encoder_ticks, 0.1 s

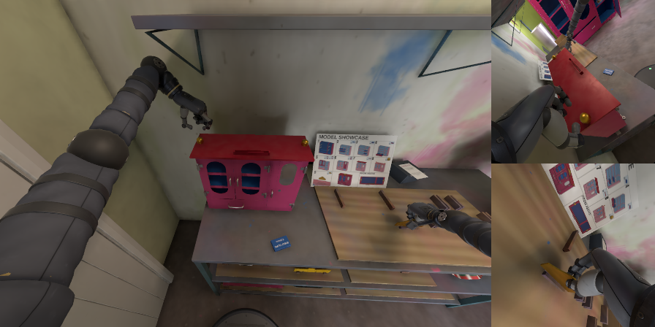R joints 50 64 -88 40 108 -12 -39, 510 -732 890, -1 -42 -91, 100 -1 0, 0, tips 15 40 125, 23 53 125, 6 53 126, -10 40 58, -21 40 53. L joints 88 17 -47 30 90 -104 -79, 664 192 1240, 0 0 -100, 10 99 0, 22, tips 17 -21 106, 17 -73 107, 7 -43 74, -10 -40 66, -22 -39 60. Torso joints 848. Base. Camera 134 1 1565, 73 2 -68, 3 -100 0
2614,2782,1051,2503,3276,1913,1608,0,15,40,125,23,53,125,6,53,126,-10,40,58,-21,40,53,3052,2243,1509,2385,3067,860,1147,22,17,-21,106,17,-73,107,7,-43,74,-10,-40,66,-22,-39,60,848,0,0,2048

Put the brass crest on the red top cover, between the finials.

2737,2819,883,2584,3181,1928,1775,0,17,54,120,22,48,123,6,46,122,-10,41,57,-21,41,51,3052,2244,1509,2385,3067,860,1146,22,17,-21,106,16,-73,107,7,-43,74,-10,-40,66,-22,-39,60,848,0,0,2048
